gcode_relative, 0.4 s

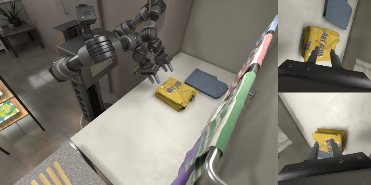R 529 53 1032, 51 15 -85, -86 12 -50, 38. L 551 210 1033, 51 24 -82, 86 -13 50, 38. Base. Camera 788 -611 1649, -34 61 -72, 85 53 4

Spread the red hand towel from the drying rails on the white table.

T1 G91 G1 X0.4 Y0.1 Z5.4
T2 G91 G1 X0.0 Y-0.2 Z5.4
